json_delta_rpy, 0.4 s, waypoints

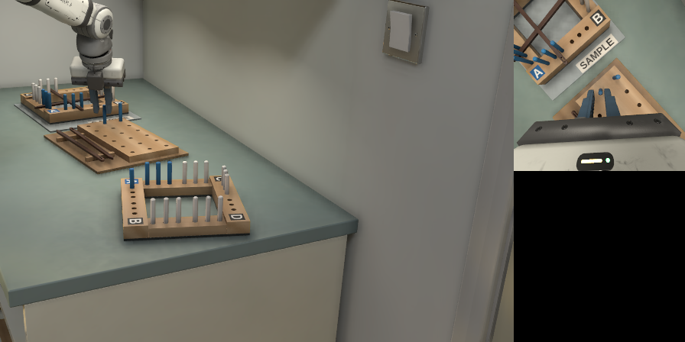R 654 472 864, 19 29 -94, 84 -54 0, 18. Base. Camera 107 -962 1303, 53 77 -36, 83 -55 5

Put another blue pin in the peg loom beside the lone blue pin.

{"arm": {"position": {"x": -0.3, "y": -0.3, "z": 1.1}, "grip": 0.00}, "base": {"forward": 0.1, "left": 0.0, "turn_left": 0.0}}
